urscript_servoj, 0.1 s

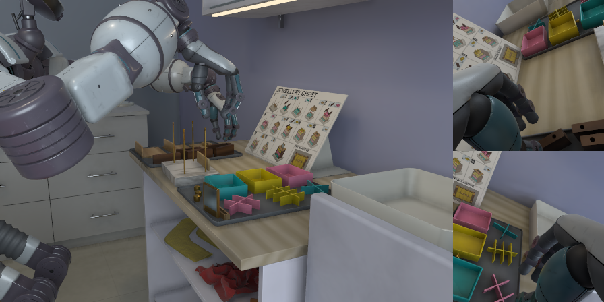R joints 110 60 -51 129 -114 97 -122, 653 -234 257, 0 0 -100, 100 0 0, 25, tips 21 34 153, 34 79 155, 9 79 155. L joints 118 69 -84 103 101 -51 -22, 749 313 88, 3 -4 -100, -63 78 -5, 25, tips 22 -35 153, 34 -80 155, 9 -80 155. Torso joints 291. Base. Camera 529 -1208 388, 15 96 -23, 99 -15 0
servoj([1.9263, 1.0505, -0.8941, 2.2460, -1.9883, 1.6980, -2.1224]) # right
rq_move(202) # right
set_thumb([0.021, 0.034, 0.153]) # right
set_index([0.034, 0.079, 0.155]) # right
set_middle([0.009, 0.079, 0.155]) # right
servoj([2.0551, 1.1997, -1.4706, 1.7992, 1.7638, -0.8953, -0.3831]) # left
rq_move(202) # left
set_thumb([0.022, -0.035, 0.153]) # left
set_index([0.034, -0.080, 0.155]) # left
set_middle([0.009, -0.080, 0.155]) # left
set_torso([0.291])
set_base([0.000, 0.000, 0.0000])

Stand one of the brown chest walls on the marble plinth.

servoj([1.9297, 1.0497, -0.8922, 2.2453, -1.9858, 1.7008, -2.1228]) # right
rq_move(213) # right
set_thumb([0.022, 0.038, 0.153]) # right
set_index([0.034, 0.077, 0.155]) # right
set_middle([0.009, 0.077, 0.155]) # right
servoj([2.0807, 1.2005, -1.5209, 1.7987, 1.7710, -0.8667, -0.3910]) # left
rq_move(214) # left
set_thumb([0.022, -0.038, 0.153]) # left
set_index([0.033, -0.077, 0.154]) # left
set_middle([0.009, -0.078, 0.154]) # left
set_torso([0.289])
